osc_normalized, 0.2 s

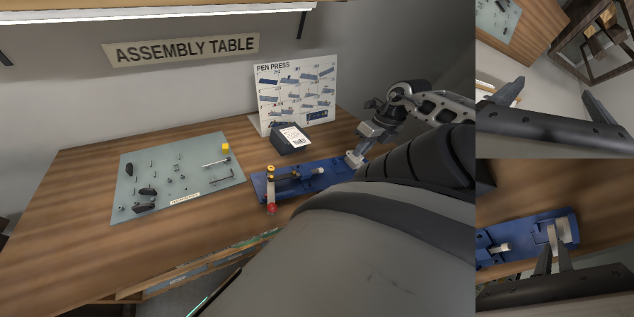R 138 -618 945, 0 0 -100, -42 -91 0, 13. L 380 342 1440, 44 16 -88, -19 98 8, 110. Base. Head -39 48. Camera 102 -49 1336, 52 -42 -74, -62 -78 0

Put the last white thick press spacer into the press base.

[0.001, -0.003, -0.010, 0.000, 0.000, 0.000, 1.00, 0.000, 0.000, 0.000, 0.000, 0.000, 0.000, -1.00, 0.000, 0.000, 0.000, 0.000, 0.000]
